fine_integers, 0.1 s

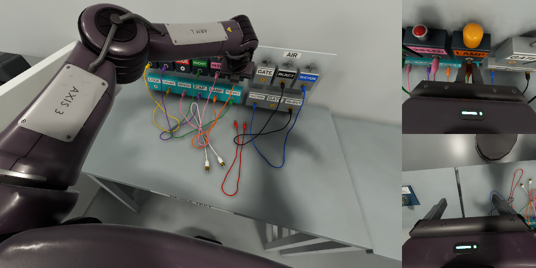R 342 -385 381, 0 0 -100, 0 100 0, 110. L 751 25 184, 63 -1 -77, -2 -100 0, 13. Base. Head 14 52. Camera 127 16 582, 60 15 -79, 24 -97 0
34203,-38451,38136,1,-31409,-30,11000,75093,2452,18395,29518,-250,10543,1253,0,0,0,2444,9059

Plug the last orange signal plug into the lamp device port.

34220,-38447,38129,2,-31396,-32,11000,76733,2492,18475,29431,-231,10733,0,-1,-2,-3,2427,9062
